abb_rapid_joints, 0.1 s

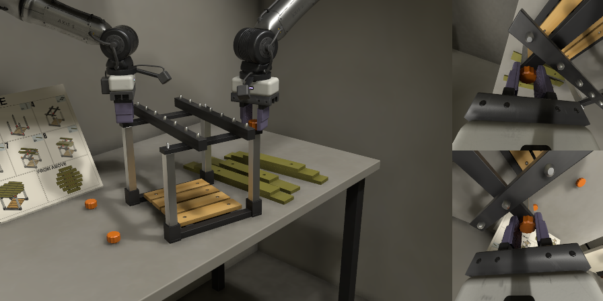R joints -55 -9 -51 97 -49 -68 167, -96 96 972, 0 0 -100, 91 -40 0, 27. L joints 13 70 -92 124 14 -55 -155, 115 328 971, 0 0 -100, -85 -53 0, 27. Torso joints 652. Base. Camera 1052 -291 1317, -81 47 -35, 50 86 -1
T_ROB_R: MoveAbsJ [-55.4,-8.7,-51.3,97.1,-48.6,-68.3,167.5], vmax, fine, tool0;
T_ROB_R: g_MoveTo 26.7;
T_ROB_L: MoveAbsJ [13.2,69.8,-91.9,124.2,13.9,-54.9,-155.2], vmax, fine, tool0;
T_ROB_L: g_MoveTo 27.2;
Set_torso [652.3];
Set_base [0.0,0.0,0.0];

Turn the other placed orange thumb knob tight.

T_ROB_R: MoveAbsJ [-55.4,-9.0,-51.3,97.1,-48.7,-68.4,167.8], vmax, fine, tool0;
T_ROB_R: g_MoveTo 37.5;
T_ROB_L: MoveAbsJ [13.3,69.7,-91.8,124.1,14.2,-55.1,-155.5], vmax, fine, tool0;
T_ROB_L: g_MoveTo 38.0;
Set_base [0.0,0.1,0.0];
